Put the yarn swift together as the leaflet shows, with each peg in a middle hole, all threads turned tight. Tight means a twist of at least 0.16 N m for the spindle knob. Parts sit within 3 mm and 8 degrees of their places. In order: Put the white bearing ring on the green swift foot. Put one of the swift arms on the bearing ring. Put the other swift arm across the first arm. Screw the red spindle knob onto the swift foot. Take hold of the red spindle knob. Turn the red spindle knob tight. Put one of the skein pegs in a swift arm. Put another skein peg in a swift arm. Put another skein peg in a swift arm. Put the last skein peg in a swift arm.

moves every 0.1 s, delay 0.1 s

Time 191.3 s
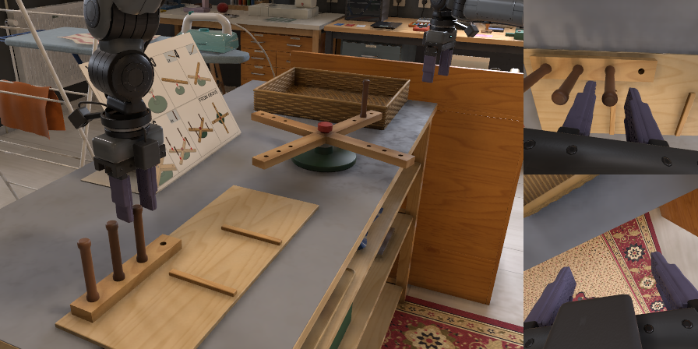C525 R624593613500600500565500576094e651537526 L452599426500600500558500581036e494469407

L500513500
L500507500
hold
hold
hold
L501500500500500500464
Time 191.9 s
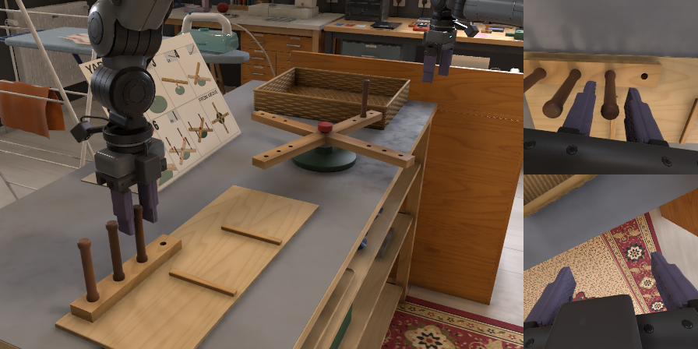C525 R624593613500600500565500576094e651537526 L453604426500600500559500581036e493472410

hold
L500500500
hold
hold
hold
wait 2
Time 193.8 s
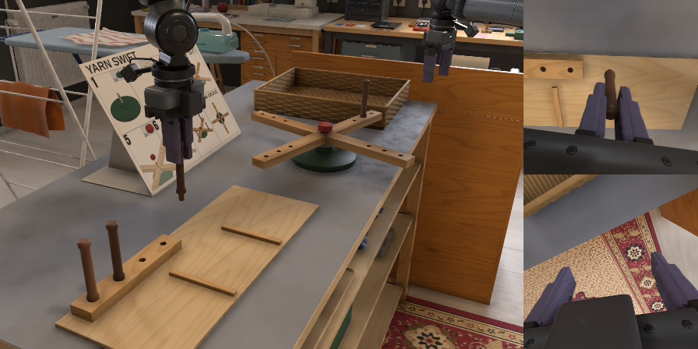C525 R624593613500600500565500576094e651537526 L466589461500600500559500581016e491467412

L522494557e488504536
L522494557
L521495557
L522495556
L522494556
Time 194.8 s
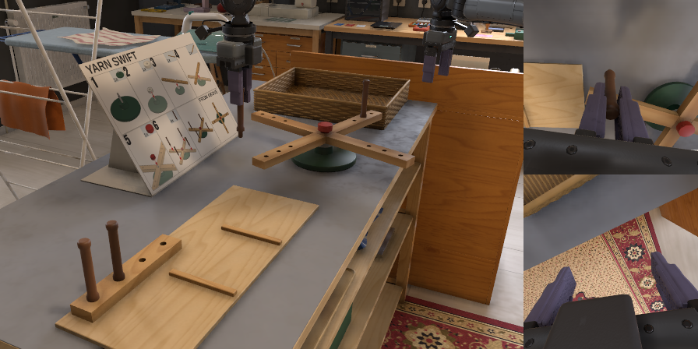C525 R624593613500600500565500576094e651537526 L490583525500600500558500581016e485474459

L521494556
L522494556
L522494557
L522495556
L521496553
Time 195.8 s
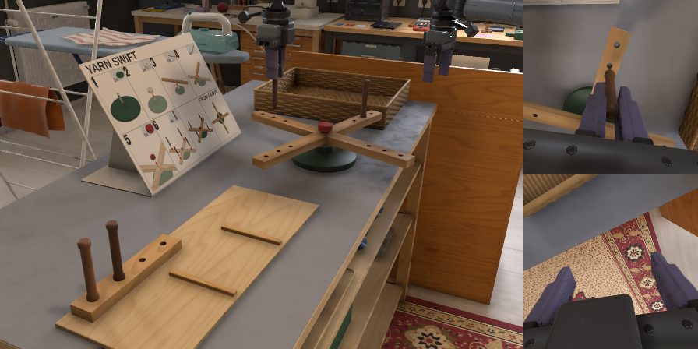C525 R624593613500600500565500576094e651537526 L509584573500600500558500581016e513480508

L499506501
L500505500
L500503499
hold
hold
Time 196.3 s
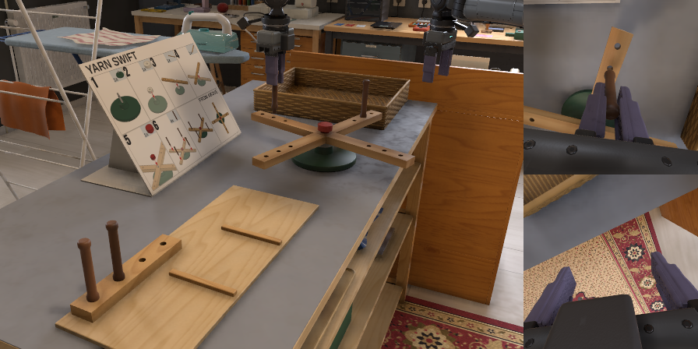C525 R624593613500600500565500576094e651537526 L509586573500600500559500581016e514482508

hold
L500503501
L500506501
L500507501
L500506501
L500507500
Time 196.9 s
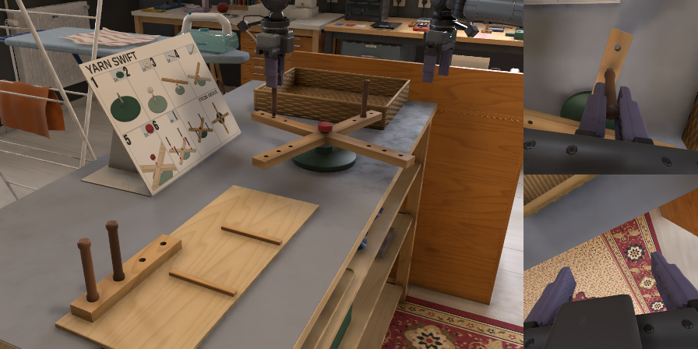C525 R624593613500600500565500576094e651537526 L509588573500600500559500581016e516483509

L500508500
L500509500
L500508500
L500505500
L500502500
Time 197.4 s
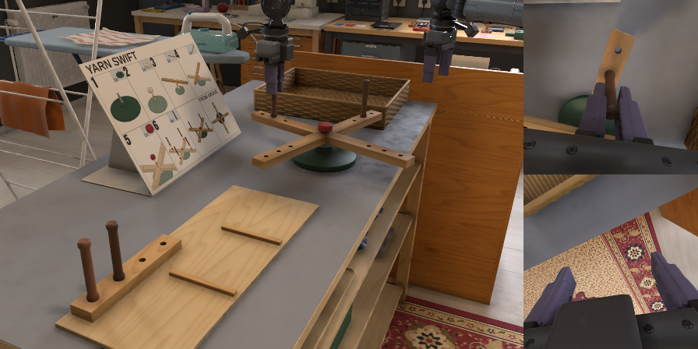C525 R624593613500600500565500576094e651537526 L509593573500600500559500581016e520486511

hold
hold
L500500500500500500520
hold
hold
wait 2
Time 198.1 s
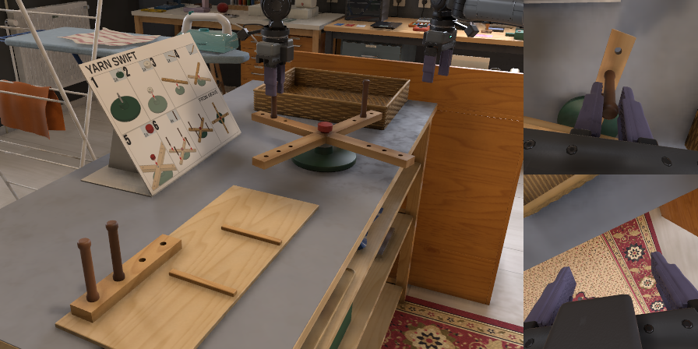C525 R624593613500600500565500576094e651537526 L509593573500600500559500581029e520486511

hold
hold
hold
L500488500
L500475500
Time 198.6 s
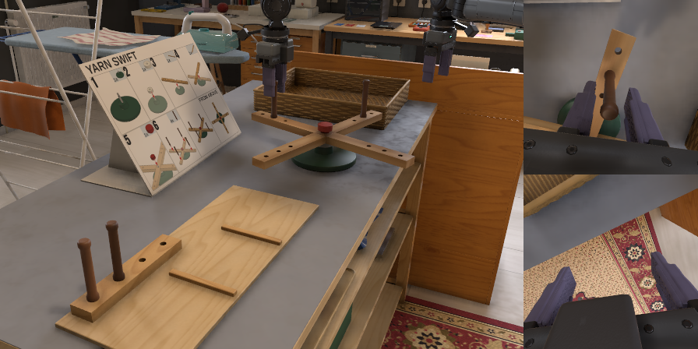C525 R624593613500600500565500576094e651537526 L509593573500600500559500581036e520486511

L498467500
L498466496
L491476477e467482475
L482489456
L478498444499499500500
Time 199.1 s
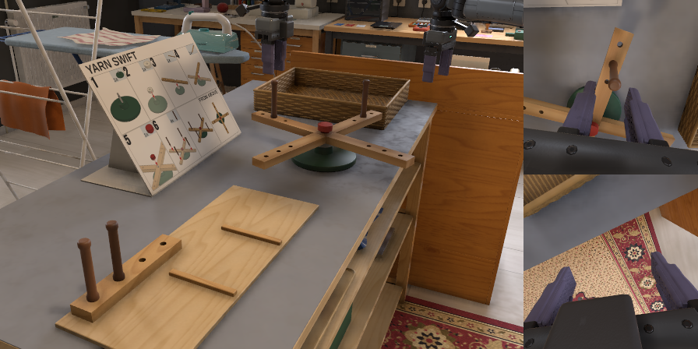C525 R624593613500600500565500576094e650537526 L506577566500600500559500581036e502475497

L478502442
L479504443500499499500
L478504442
L478503442
L478503443500499500500
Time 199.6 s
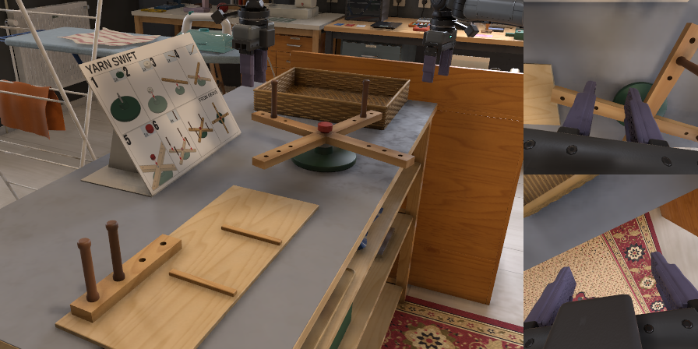C525 R624593613500600500565500576094e650537526 L495578537500600500557500582036e489474473

L478503443
L477503443e494491450
L477503443500499500500e497489452
L478503444
L478503443500499499500
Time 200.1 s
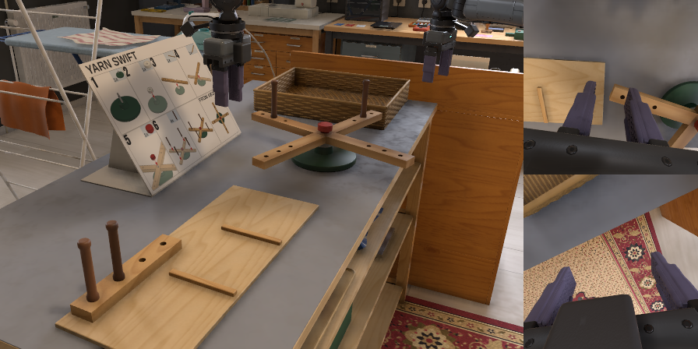C525 R624593613500600500565500576094e650537526 L481580502500600500556500583036e484469438

L478503443
L478503443500499500500
L478503443
L477503443
L477503443500499500500
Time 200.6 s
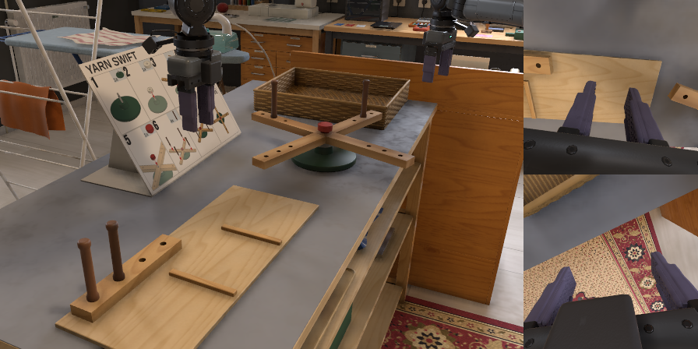C525 R624593613500600500565500576094e650537526 L470581473500600500555500584036e489466418

L478503443
L478502443500499500500
L478502443
L477503444
L477503443499499500500e508494489
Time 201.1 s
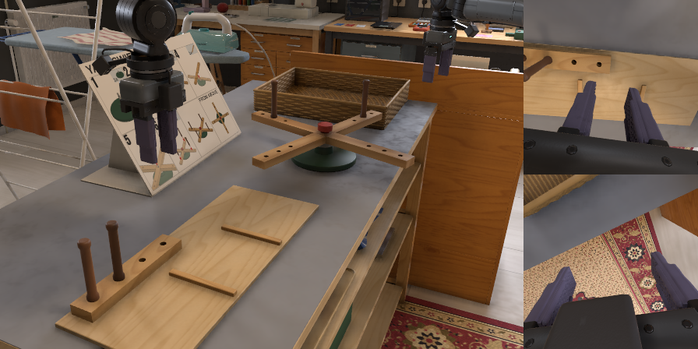C525 R624593613500600500565500576094e650537526 L458583441500600500554499584036e496463402

L478504445
L482510455500499501500
L488517466
L493520482
L497518495
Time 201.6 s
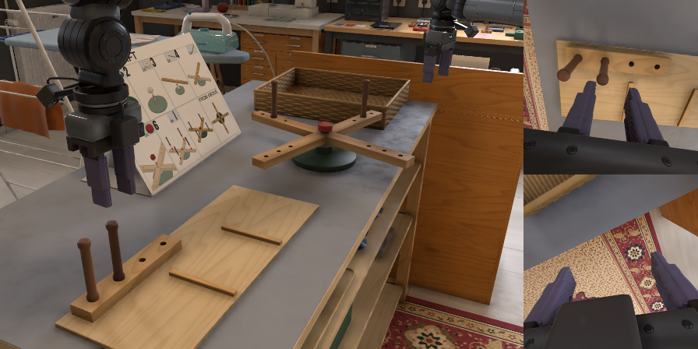C525 R624593613500600500565500576094e651536526 L447588414500600500552500585036e498464400

L500511500
hold
hold
L500500501
hold
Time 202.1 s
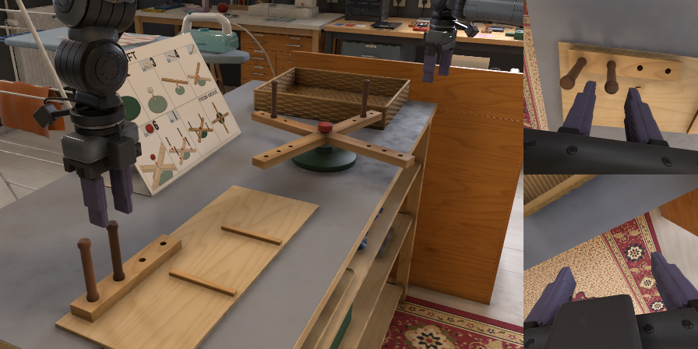C525 R624593613500600500565500576094e651536526 L447593413500600500552500585036e497467402

hold
L499507501
L498515501
L499519501
L499518500
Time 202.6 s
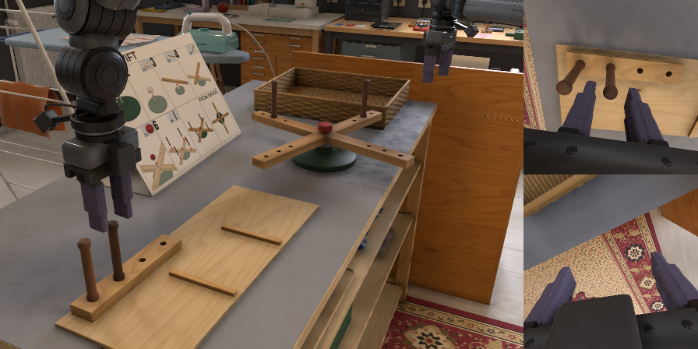C525 R624593613500600500565500576094e651537526 L446597413500600500552500585036e495471406

L500515500
L500513500
L500508500
hold
hold
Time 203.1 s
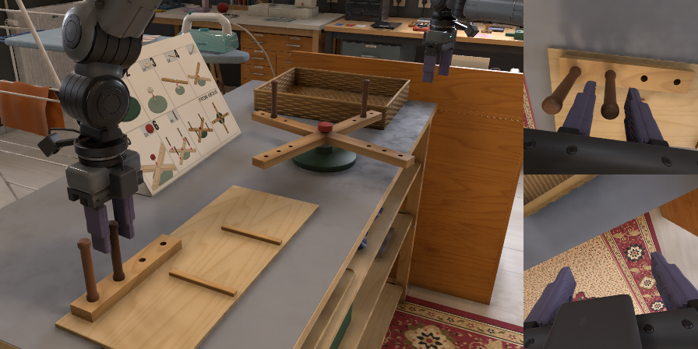C525 R624593613500600500565500576094e651537526 L446604413500600500552500585036e495475410

L500499500500500500464
hold
hold
hold
hold
hold
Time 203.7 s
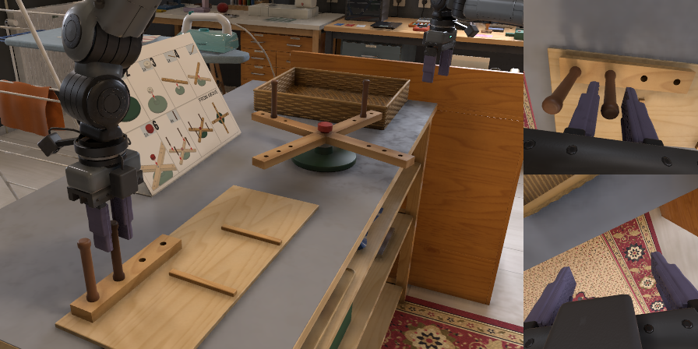C525 R624593613500600500565500576094e651536526 L446604413500600500552500585022e495475409

hold
hold
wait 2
L500487500
L502474502
L513472511
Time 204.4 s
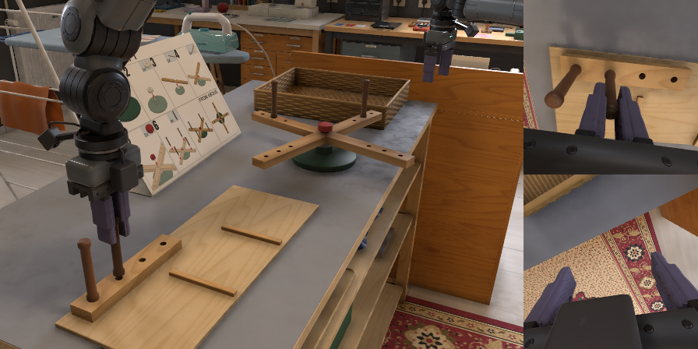C525 R624593613500600500565500576094e651537526 L446600414499600500552500585016e495473408

L528477523
L539485532
L545492537
L547495540
L548495540
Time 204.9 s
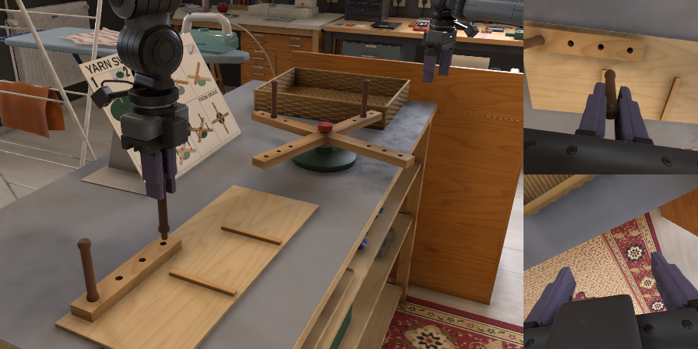C525 R624593613500600500565500576094e651537526 L465590429499600500552501585016e500464397

L547495539
L547495539e494499507
L547495539e491502512
L546494540
L548495539
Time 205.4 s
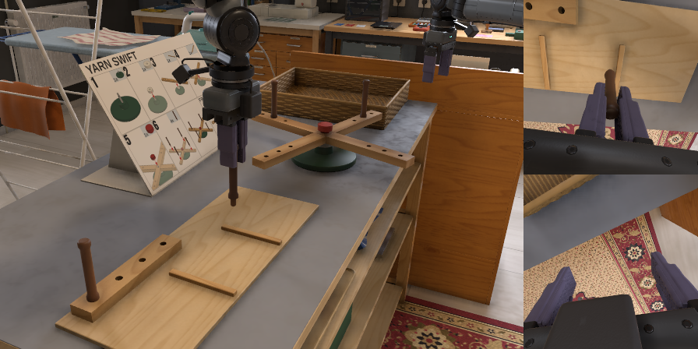C525 R624593613500600500565500576094e651537526 L491587451499600500552500585016e499464398

L548495539
L547495540
L547495539
L547494539e484518549
L547494539e486519557
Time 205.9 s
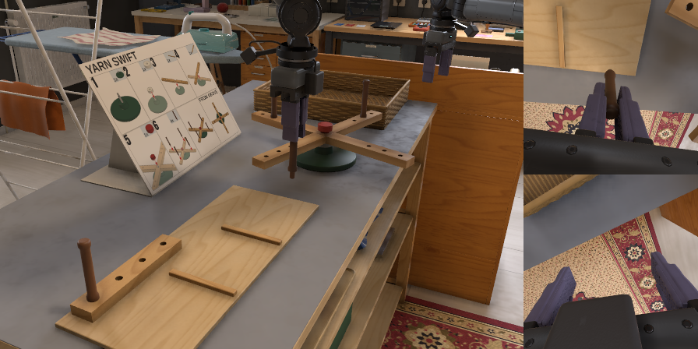C525 R624593613500600500565500576094e651537526 L518584473500600500552500585016e491472414

L547495540e491523562
L548495540e497524569
L548495539e504522573
L546494539e511520573
L547494539e517510580
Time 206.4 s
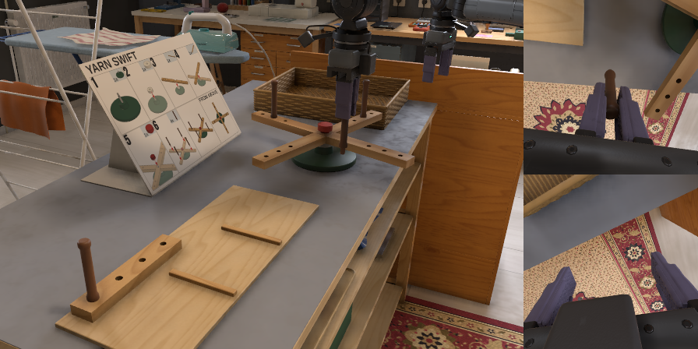C525 R624593613500600500565500576094e651537526 L544581496500600500552500585016e488484450

L548495539e523498585
L545496538e529492578
L540499534e531490565
L525508520e522497537
L510516508
